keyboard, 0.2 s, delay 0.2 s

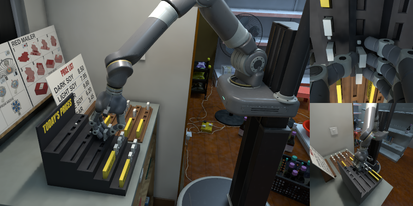R -169 567 845, -21 98 3, -97 -21 14, 9, tips 0 -16 176, 30 13 178, 0 16 178, -30 13 178. Base. Camera 1541, 2 46 89, 100 -4 0

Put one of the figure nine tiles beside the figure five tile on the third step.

> thumb 0 -3 1 index 0 1 0 middle 0 3 0 ring 0 1 0
